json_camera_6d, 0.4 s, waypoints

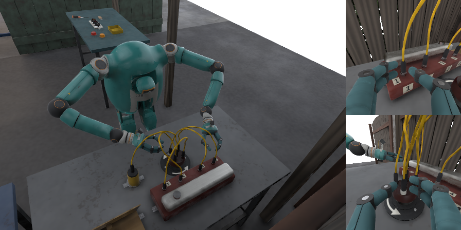R -64 157 1114, 97 21 9, -6 60 -79, 24, tips 0 -21 146, 12 20 146, -12 20 147. L 215 177 1133, 8 84 -54, -100 5 -7, 22, tips 0 20 145, 12 -19 146, -12 -20 147. Base. Camera 1006, 6 -74 -67
{"right": {"position": [-0.064, 0.157, 1.114], "rotation": [0.224, -0.767, -0.601, -0.061, 0.605, -0.794], "gripper": 0.024, "thumb": [0.000, -0.021, 0.146], "index": [0.012, 0.020, 0.146], "middle": [-0.012, 0.020, 0.147]}, "left": {"position": [0.215, 0.177, 1.133], "rotation": [0.029, -0.547, -0.837, -0.996, 0.050, -0.068], "gripper": 0.022, "thumb": [0.000, 0.020, 0.145], "index": [0.012, -0.019, 0.146], "middle": [-0.012, -0.020, 0.147]}, "base": [0.000, 0.000, 0.000]}

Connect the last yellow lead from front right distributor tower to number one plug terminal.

{"right": {"position": [-0.129, 0.128, 1.095], "rotation": [0.224, -0.768, -0.600, -0.052, 0.605, -0.794], "gripper": 0.050, "thumb": [0.000, -0.034, 0.146], "index": [0.012, 0.033, 0.146], "middle": [-0.012, 0.033, 0.147]}, "left": {"position": [0.210, 0.111, 1.163], "rotation": [0.029, -0.546, -0.837, -0.997, 0.048, -0.066], "gripper": 0.050, "thumb": [0.000, 0.035, 0.146], "index": [0.012, -0.033, 0.147], "middle": [-0.012, -0.033, 0.147]}, "base": [0.000, 0.000, 0.000]}
